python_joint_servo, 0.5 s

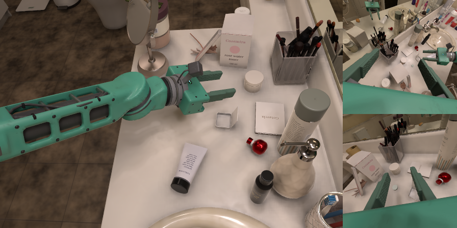R joints -44 -39 63 40 76 17 103, 431 91 123, 82 43 -38, 46 -89 -2, 51. L joints 35 -4 26 87 101 -126 147, 486 332 328, 47 -67 -57, -84 -54 -5, 104. Torso joints 490. Base. Camera 385 -345 642, -13 55 -82, 99 6 -11
right.servo_j([-0.759, -0.675, 1.101, 0.695, 1.335, 0.292, 1.798])
right.gripper.move(0.051)
left.servo_j([0.607, -0.063, 0.458, 1.515, 1.765, -2.197, 2.565])
left.gripper.move(0.104)
torso.move(0.490)
base.move(0.000, 0.000, 0.000)

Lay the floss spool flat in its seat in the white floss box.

right.servo_j([-0.889, -0.194, 0.974, 0.237, 1.860, 0.517, 1.335])
right.gripper.move(0.044)
left.servo_j([0.607, -0.092, 0.520, 1.480, 1.765, -2.197, 2.564])
torso.move(0.487)
